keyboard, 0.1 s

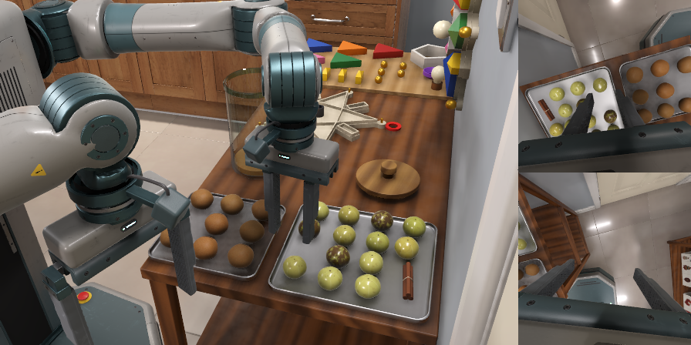R -160 470 401, 0 100 0, -67 0 -74, 128. L 25 542 632, -1 100 1, -89 -1 45, 47. Base. Camera 636, -3 56 83, 100 5 0

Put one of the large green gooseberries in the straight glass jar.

L> f1 s1
